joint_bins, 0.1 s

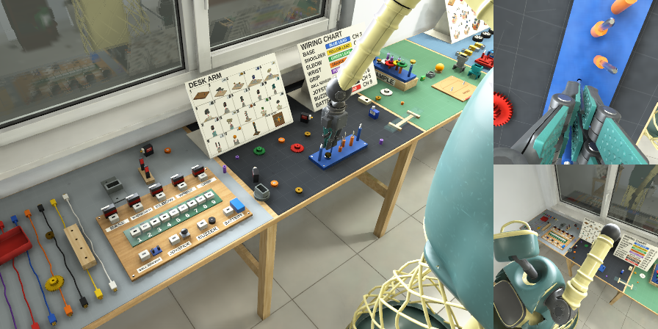R joints 120 -7 23 105 -46 -24 -39, 657 30 70, 0 0 -100, -98 -19 0, 5. Torso joints 703. Base. Camera -286 824 1017, 68 -32 -66, -43 -90 0

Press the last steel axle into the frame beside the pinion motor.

128 128 128 128 128 128 128 1 128 128 128 128
